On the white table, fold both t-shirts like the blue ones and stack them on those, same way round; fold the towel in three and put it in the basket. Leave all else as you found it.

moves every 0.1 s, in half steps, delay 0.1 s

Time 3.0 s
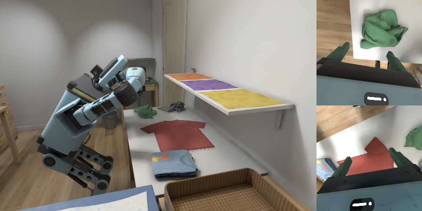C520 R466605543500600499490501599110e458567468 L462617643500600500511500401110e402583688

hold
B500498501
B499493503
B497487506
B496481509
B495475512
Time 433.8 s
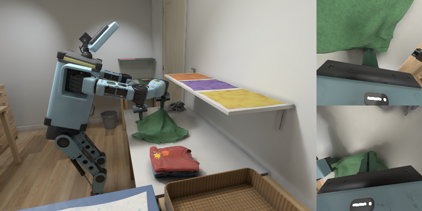C520 R505633599496595531598499519003e469579515 L464657589502600504403503476000e427585654

R512490501
R512490501
R512490501
R512490501
R512488501501500498509
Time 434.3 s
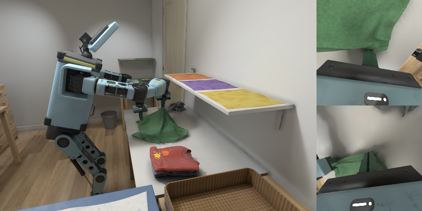C520 R507631599495595531598499519002e470577516 L464657590503600504403504476000e427585654

R512490501501498498497
R504496501
R502496501
R502498501498500499509
hold
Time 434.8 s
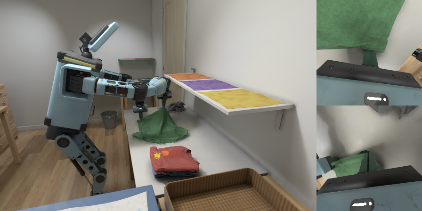C520 R509629599496595531598498520002e470576517 L464657589502600504403503476000e427585654

hold
hold
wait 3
R503504500501502496490
R504508501502504491500
R506512502503502490500
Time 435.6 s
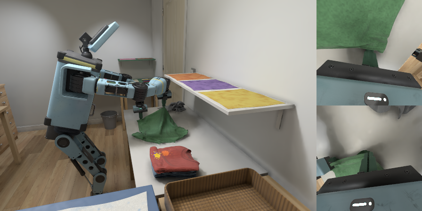C520 R509630599500595531598494518002e470577516 L464657589502600504403503476000e427585654

R507514501503502487500
R507516501501504486500
R509516502503504487500
R512516501502504484500
R513516503502502484500
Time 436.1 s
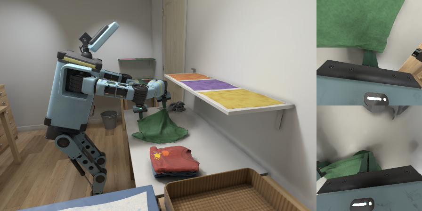C520 R511634599513594533597481515002e470579512 L464657589502600504403503476000e427585654

R515518504502502484500
R519520502502504484500
R520520503501502486500
R523520503501502486500
R523518503501502486500
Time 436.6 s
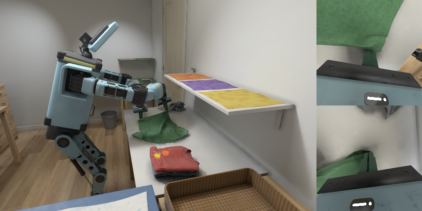C520 R516639600527590534594467513002e469582512 L464657590502600504403503476000e427585654

R520516503501502488500
R513508503
R504502501500500497500
hold
hold
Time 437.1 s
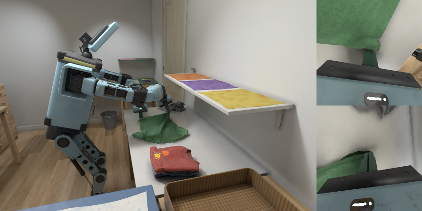C520 R519641601532588534592462512002e469583513 L464657589502600504403503476000e427585654

hold
hold
L495500509
L492486517502500501510
L492470517502500501507
R500500500 L492462514500500500516
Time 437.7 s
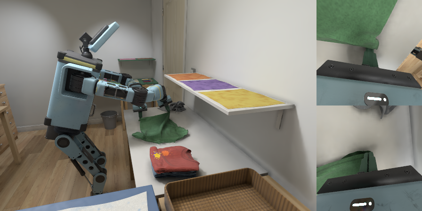C520 R519641601532588534592462512002e469583512 L462654592502600505403503476000e426583656

L488462509
L484466505500498500526
L480468500
L480472500502500501500
L487484500
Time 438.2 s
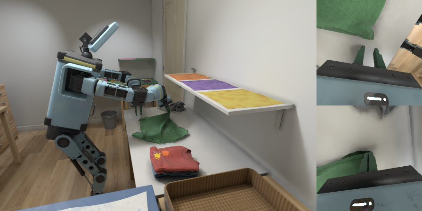C520 R519641601532588534592462512002e469583512 L458644593502600505403503476026e425579660

hold
hold
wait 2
L504508485498496499500
L506516472498490499503
L508522471500488500500
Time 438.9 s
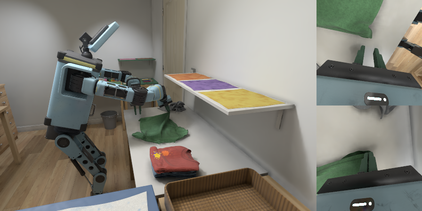C520 R519641601532588534592462512002e469583513 L458645591502600505404503473026e426580658

L508524473500488500500e508510473
L506530482498488499500e505512481
L503532490
L501534496500498500500
L502528497
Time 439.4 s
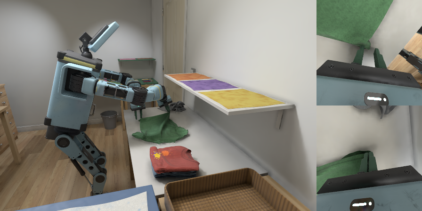C520 R519641601532588534592462512002e469583512 L459653586502600504406503465029e427584653

L501520498
hold
hold
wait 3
L500502500
L500504500
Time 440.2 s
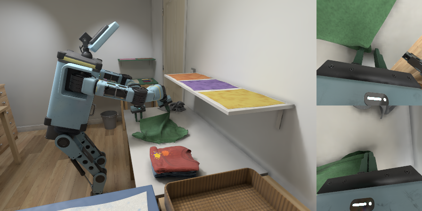C520 R519641601532588534592462512002e469583512 L460656586502600505406503465029e427585652

hold
L500504500500500500496
L500504500
L500504500
L500504500
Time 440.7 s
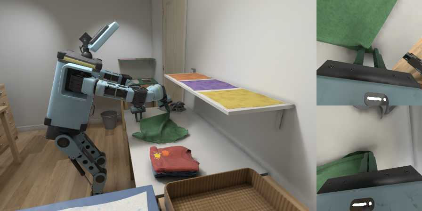C520 R519641601532588534592462512002e469583512 L460657586502600505406503465025e427586652

L500504500500500500496
hold
L497504500
hold
L499504502500500500496
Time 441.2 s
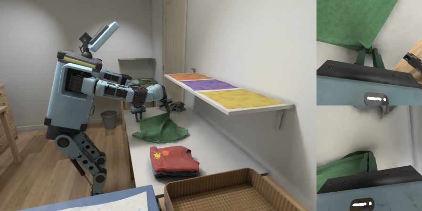C520 R519641601532588534592462512002e469583512 L460657586502600505406504465021e427586652

hold
hold
hold
hold
hold
L500502500
hold
hold
L499504502
hold
hold
hold
hold
hold
hold
L500502500
hold
hold
L499504502
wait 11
L500502500
hold
L499504502
hold
hold
hold
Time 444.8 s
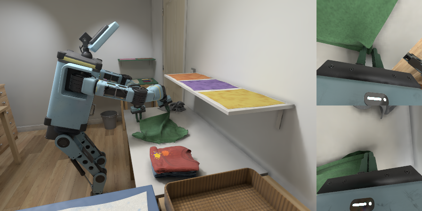C520 R519641601532588534592462512002e469583512 L460657586503600504406504465017e427586652

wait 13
L500502500500500500496
hold
L499504502500500500497
L497504500499500502493
L497504500500500503497
L500504500502500501506
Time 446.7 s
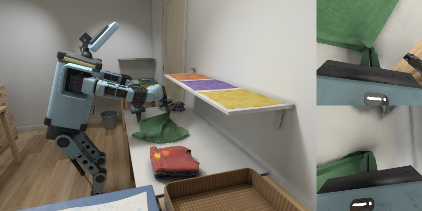C520 R519641601532588534592462512002e469583512 L460657586503600504406504465003e427586652

hold
hold
L500502500500498500495
L500502500500500500495
L500504500
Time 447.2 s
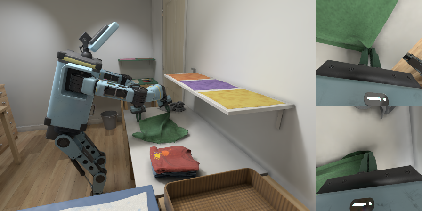C520 R519641601532588534592462512002e469583512 L460657586502600505407504464002e427586652

hold
hold
hold
hold
hold
L499502502
hold
L500504500
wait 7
L499502502
hold
hold
L500504500
hold
hold
hold
hold
L500502500
hold
hold
hold
L500504500
hold
hold
L500502500
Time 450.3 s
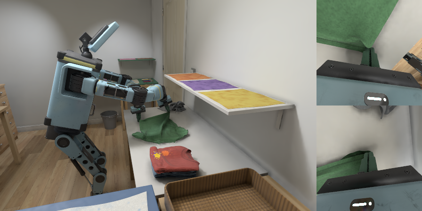C520 R519641601532588534592462512002e469583512 L460657586502600505406504465002e427586652

hold
hold
hold
L500504500
hold
hold
hold
L500502500
hold
hold
hold
hold
L500504500
hold
hold
hold
L500502500
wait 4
L500504500
hold
hold
R500502500 L496492502
R497502500 L495478504
R494502501 L493472502500498500500
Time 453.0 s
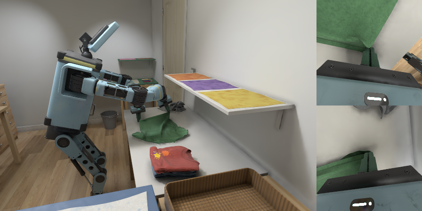C520 R519641601532588534592462512002e469583512 L459656586502600505406504465002e427585653

R491504498 L489472501
R488506499 L486476502
R487508500498500499500 L484480501
R484508501 L480488500503504502500
R480510500 L477492500508510506500
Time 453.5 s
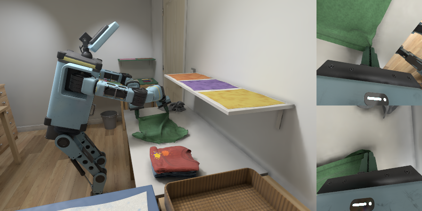C520 R516643601533588533592462512002e469584511 L456649586502600505407504464002e427583655

R477512500 L473494499508512509500
R477512500 L468496498507510508500
R477512500 L470498497506510505500
R477512500 L473500499506510505500
L483500499
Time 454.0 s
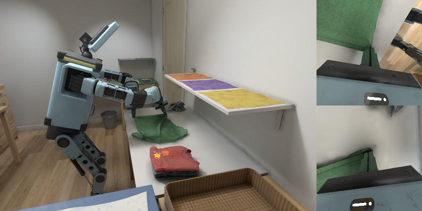C520 R510646601533588533592462512002e468586509 L448648586497599512403500474002e428582653

R496502499
R500500500
hold
hold
hold
R503508502 L502506501
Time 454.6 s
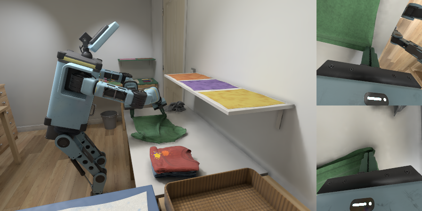C520 R509646600533588533592462512002e468586509 L447648586496599513403500475002e428582653

R506514505 L502512501502500501500
R506518505 L503516502
R506518505 L505518504
R506522505 L505518504
R508522506 L504518505
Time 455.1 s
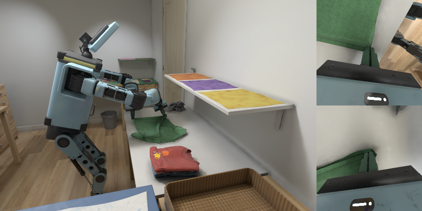C520 R510651602532589533592462512002e467588512 L448652587496599513403499475002e427584652

R506518505 L502516504
R506516502501500498500 L503514502
R503510502
L500502500
hold
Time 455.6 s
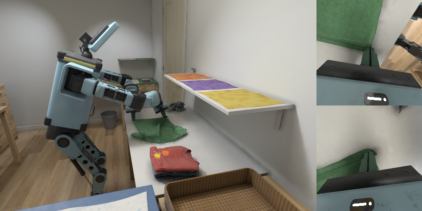C520 R511654603533588534591461512002e466590513 L448655587496599513403499475002e427585652

hold
hold
R503500500500500500510
R503498500500500500518
R500498500
hold
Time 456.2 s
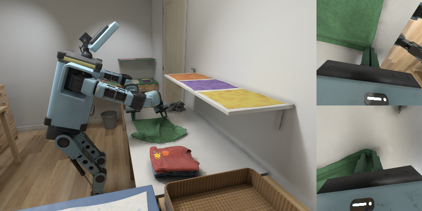C520 R511654603533588534591461512020e466590513 L448655587496599513403499475002e427585652

hold
hold
R498486499499500502500
R497472498499500502505
R499464494498500499500
R499466489497500498504
